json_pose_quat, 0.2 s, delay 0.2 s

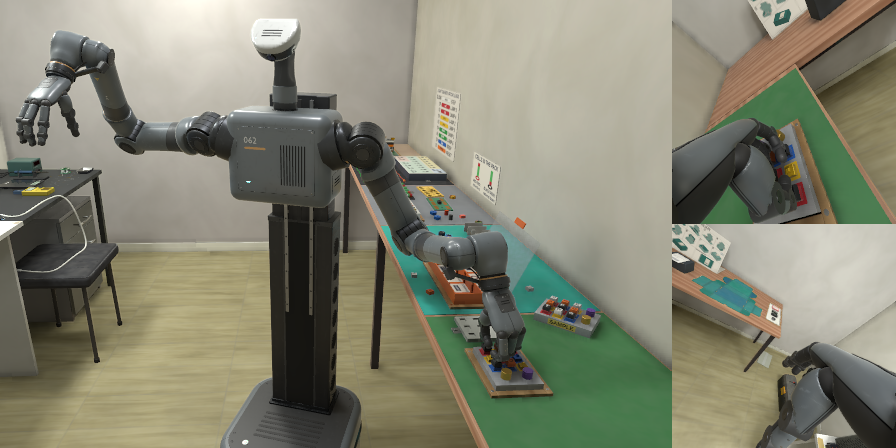R 349 -462 433, 0 0 -100, 100 0 0, 96, tips 17 -13 122, 29 106 123, 6 107 125, -18 107 121. L 357 569 38, -14 -4 -99, -84 -53 13, 7, tips 17 -29 108, 25 -60 106, 6 -44 75, -13 -40 67. Base. Camera 1315 456 644, -91 -23 -34, -25 97 2
{"right": {"position": [0.349, -0.462, 0.433], "rotation": [0.001, -0.707, -0.707, -0.003], "gripper": 0.096, "thumb": [0.017, -0.013, 0.122], "index": [0.029, 0.106, 0.123], "middle": [0.006, 0.107, 0.125], "ring": [-0.018, 0.107, 0.121]}, "left": {"position": [0.357, 0.569, 0.038], "rotation": [0.049, 0.874, -0.481, -0.051], "gripper": 0.007, "thumb": [0.017, -0.029, 0.108], "index": [0.025, -0.060, 0.106], "middle": [0.006, -0.044, 0.075], "ring": [-0.013, -0.040, 0.067]}, "base": [0.000, 0.000, 0.000]}

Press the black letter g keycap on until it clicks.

{"right": {"position": [0.352, -0.458, 0.434], "rotation": [0.000, -0.707, -0.707, 0.000]}, "left": {"position": [0.353, 0.569, 0.046], "rotation": [0.051, 0.874, -0.481, -0.047], "gripper": 0.010, "index": [0.025, -0.067, 0.112], "ring": [-0.013, -0.040, 0.066]}}
